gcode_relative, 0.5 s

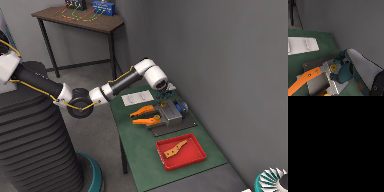R 610 -289 105, 0 -1 -100, 86 51 -1, 40, tips 15 19 124, 24 74 125, 6 74 125, -10 41 66, -21 40 59. Base. Camera 180 -894 751, 37 67 -65, 88 -47 1

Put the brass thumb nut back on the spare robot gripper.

G91 G1 X11.5 Y-3.7 Z0.5 A0.3 B0.0 C19.8 S39.8
